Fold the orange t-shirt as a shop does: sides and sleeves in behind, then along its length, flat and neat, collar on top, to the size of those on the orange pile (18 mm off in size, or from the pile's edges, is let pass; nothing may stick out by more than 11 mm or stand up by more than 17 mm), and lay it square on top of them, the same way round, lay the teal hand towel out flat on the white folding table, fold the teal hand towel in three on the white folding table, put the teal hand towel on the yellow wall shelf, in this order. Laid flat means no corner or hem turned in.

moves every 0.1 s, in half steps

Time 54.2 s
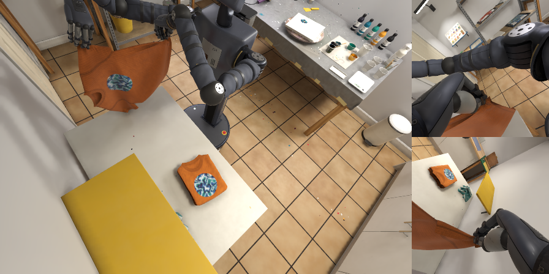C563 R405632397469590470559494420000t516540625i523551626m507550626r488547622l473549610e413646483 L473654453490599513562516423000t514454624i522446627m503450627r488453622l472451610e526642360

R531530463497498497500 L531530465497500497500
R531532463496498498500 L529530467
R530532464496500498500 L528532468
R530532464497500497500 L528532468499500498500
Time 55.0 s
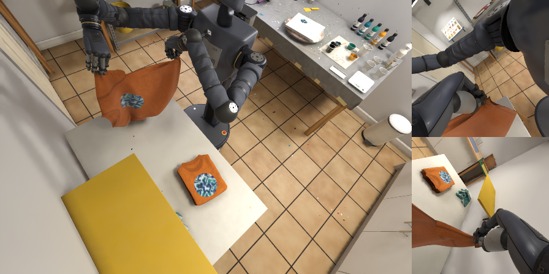C563 R419647380473590466559488420000t516540625i523551626m507550626r488547622l473549610e414654475 L486669437492599510563513423000t514454624i522446627m503450627r488453622l472451610e541653348

R529536467e504514483 L526534469497500497500
R528536465499500498500e504512483 L525536471
R529538467497500497500 L525536471
R529538467496500498500 L525536471499502498500
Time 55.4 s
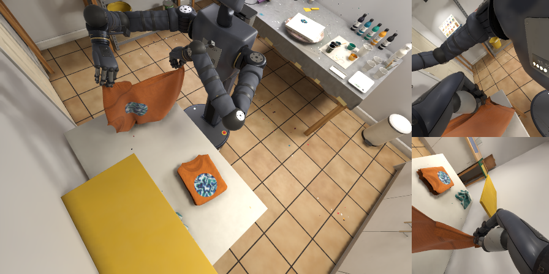C563 R425656372474590465559486420000t516540625i523551626m507550626r488547622l473549610e415658472 L492677430493599509563512423000t514454624i522446627m503450627r488453622l472451610e550660344

R528538468 L525538471
R528538468 L525538471499500498500
R528540468499500498500 L525538473497500497500
R528540468497500497500 L525538473
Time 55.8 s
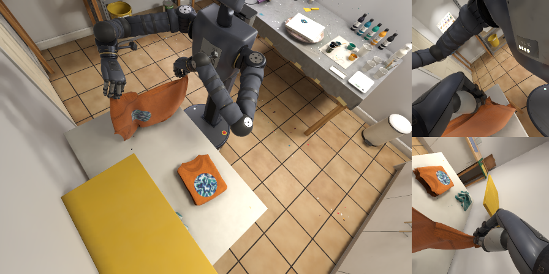C563 R432664365474590464559485421000t516540625i523551626m507550626r488547622l473549610e416662468 L497685424494600508562510423000t514454624i522446627m503450627r488453622l472451610e560666341

R525536473 L522536476497500500500
R520532477497498500500 L517530480
R514522485 L512522487
R508514491499500498500 L506514492
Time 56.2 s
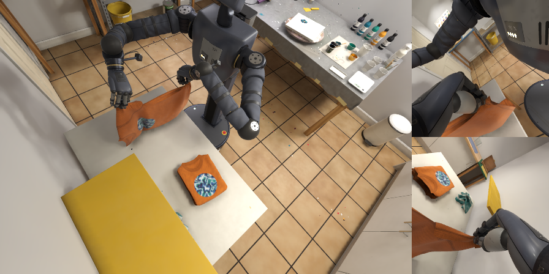C563 R436671360475589462559483421000t516540625i523551626m507550626r488547622l473549610e418666465 L501692419494600507562509422000t514454624i522446627m503450627r488453622l472451610e569670341

hold
R500502500
hold
hold
